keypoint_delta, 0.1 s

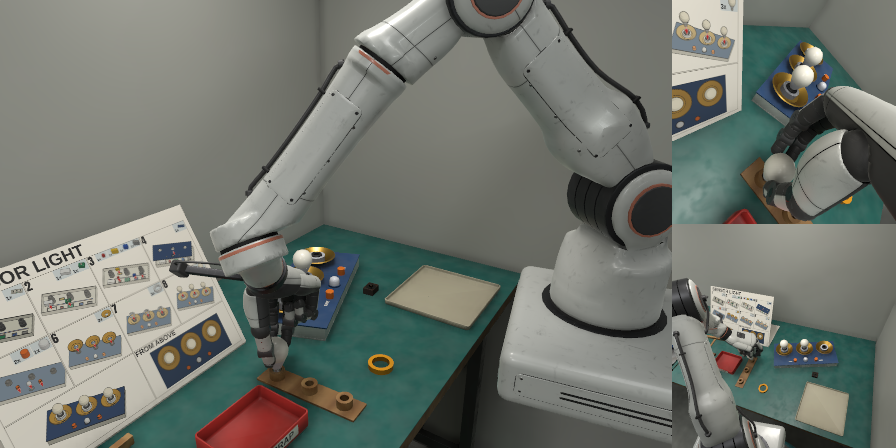R -115 523 734, 0 100 0, 18 0 98, 36, tips 21 36 176, 33 92 178, 8 94 178, -14 58 84, -30 58 75. Base. Camera 594, 0 37 93, 100 1 0

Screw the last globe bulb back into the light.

R500489500503499514497499486t501515497i499494498m500492497r499501497l500501498 B500500500
